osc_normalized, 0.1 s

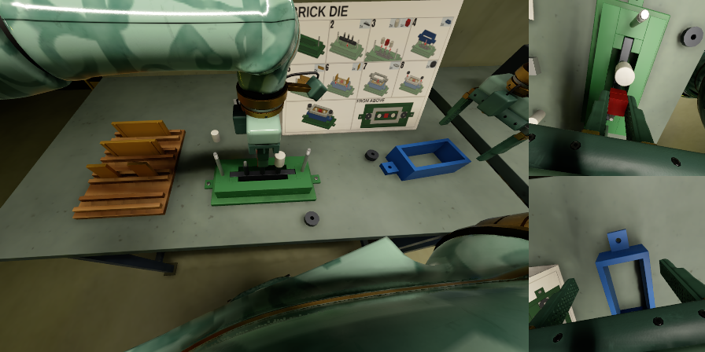R 301 -583 85, -1 -1 -100, -99 16 1, 110. L 398 -101 108, 0 0 -100, -96 29 0, 22. Base. Camera 180 -24 396, 50 -18 -85, -35 -94 0

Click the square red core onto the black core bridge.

[0.000, 0.000, 0.000, 0.000, 0.000, 0.000, -1.00, -0.002, 0.001, -0.023, 0.000, 0.000, 0.000, 1.00, 0.000, 0.000, 0.000]
